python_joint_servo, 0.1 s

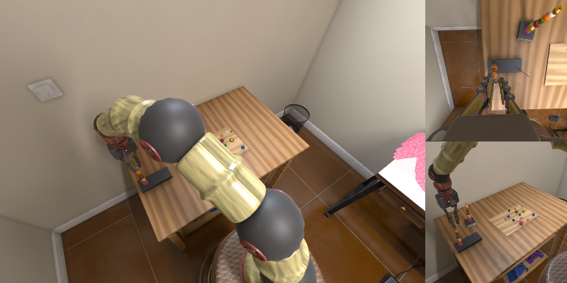R joints -42 27 27 75 0 51 20, 519 443 216, 0 -1 -100, 38 -92 1, 13. Torso joints 256. Base. Camera 49 185 977, 57 -11 -81, -18 -98 1
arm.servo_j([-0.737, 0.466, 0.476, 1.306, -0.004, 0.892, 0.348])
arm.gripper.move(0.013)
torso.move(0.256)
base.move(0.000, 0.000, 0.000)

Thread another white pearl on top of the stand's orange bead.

arm.servo_j([-0.744, 0.475, 0.478, 1.299, 0.000, 0.883, 0.358])
arm.gripper.move(0.008)
